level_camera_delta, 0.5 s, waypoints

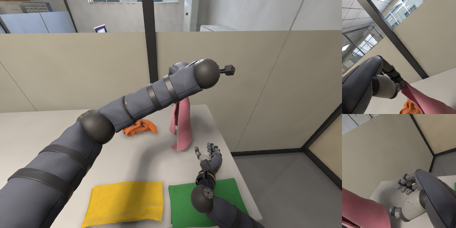R 142 486 384, -27 24 93, 96 0 28, 42, tips 15 19 124, 21 75 125, 4 75 125, -12 76 122, -27 77 110. L 38 250 518, -16 87 48, 28 50 -82, 0, tips 16 -44 123, 16 -57 125, 4 -54 124, -12 -51 122, -28 -53 109. Base. Head 0 38. Camera 1437, 0 62 79, 100 0 0

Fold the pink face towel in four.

R505500500500498500501t500500500i500500500m500500500r500500500l500500500 L499492500499504500500t503474486i503519492m500505497r500500500 E500501
